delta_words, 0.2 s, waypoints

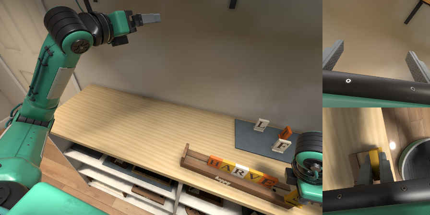R 422 492 154, 32 93 -16, -41 -1 -91, 11. L -57 100 496, 66 7 75, 73 -32 -61, 110. Base. Camera 593, 0 66 75, 100 0 0

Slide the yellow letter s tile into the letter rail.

R right 11 down 3 away 20 tipaway 0 close 11 L right 0 B500500500
